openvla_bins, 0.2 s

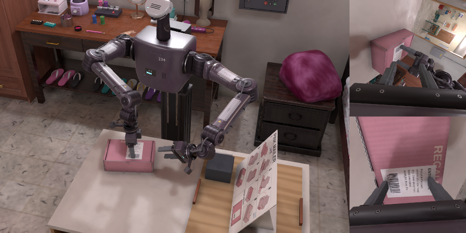R -196 155 1970, 4 78 63, 3 -63 78, 86. L -48 161 1819, -85 7 52, -46 -58 -67, 48. Base. Camera 1450, 1 -78 -63

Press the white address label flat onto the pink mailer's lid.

129 128 128 128 128 128 199 129 128 128 128 128 128 111 128 128 128
